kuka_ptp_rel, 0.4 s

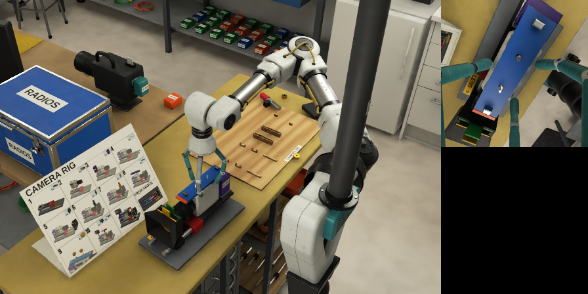R joints 110 43 -101 131 101 -83 -89, 436 -100 170, 0 -1 -100, -100 7 0, 74, tips 0 -44 200, 36 21 199, -38 22 199. Torso joints 401. Base. Camera -286 839 1300, 44 -63 -64, -82 -58 1

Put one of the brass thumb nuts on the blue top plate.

PTP_REL {A1 0.67, A2 -0.03, A3 0.69, A4 -0.21, A5 1.13, A6 -0.58, A7 -0.15}
GRIP(73.3)
SET_thumb({thumb_x 0.0, thumb_y 1.5, thumb_z 0.0})
SET_middle({middle_x 2.4, middle_y -1.3, middle_z -0.1})
